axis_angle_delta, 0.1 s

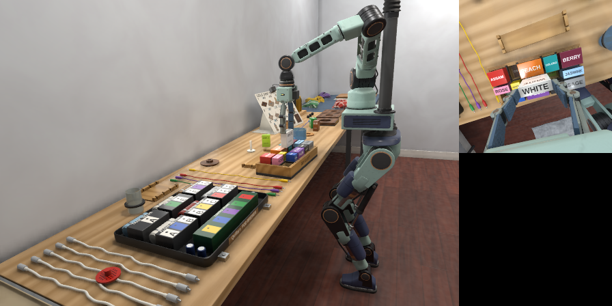R 305 360 940, 1 0 -100, -9 -100 0, 81. Base. Camera -107 1693 1235, 45 -85 -28, -89 -45 -7

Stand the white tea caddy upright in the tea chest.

position: -0.8 0.6 -0.3; rotation: 0.51 0.86 -0.04 0.5; gripper: 7.5
base: 0.0 0.0 0.0
